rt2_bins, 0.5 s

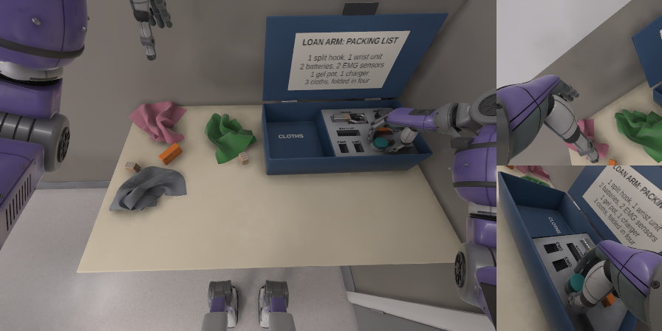R 484 -386 849, 0 0 -100, 81 59 0, 38, tips 15 20 125, 24 74 125, 6 73 126, -10 40 66. L 555 173 1097, 0 0 -100, -100 0 0, 96, tips 15 12 123, 21 -106 124, 4 -106 125, -13 -107 122. Base. Head 0 60. Camera 157 0 1284, 50 0 -87, 0 -100 0

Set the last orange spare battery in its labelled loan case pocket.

0 126 130 153 128 128 128 154 128 128 128 128 128 128 128 128 128 128 128 128 128 128 128 128 128 128 0 128 128 128 128 128 128 128 128 128 128 128 128 128 128 128 128 128
